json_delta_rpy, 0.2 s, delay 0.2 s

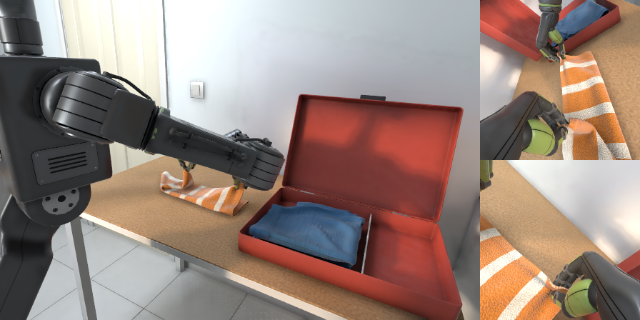R 575 -103 77, 0 1 -100, 95 32 0, 0, tips 16 41 123, 21 56 126, 5 54 124, -13 50 122, -27 52 109. L 531 135 95, 0 0 -100, -48 88 0, 0, tips 17 -47 121, 22 -59 125, 3 -57 124, -13 -53 122, -27 -55 109. Base. Camera -167 -682 501, 75 58 -33, 62 -78 4

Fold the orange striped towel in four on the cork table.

{"right": {"position": {"x": -12.8, "y": -2.3, "z": 15.1}, "rotation": {"roll": -0.3, "pitch": 0.4, "yaw": 0.8}}, "left": {"position": {"x": -17.7, "y": 21.0, "z": 11.7}, "rotation": {"roll": 0.0, "pitch": 0.9, "yaw": 5.3}, "middle": {"middle_x": 0.4, "middle_y": 1.2, "middle_z": 0.5}}}
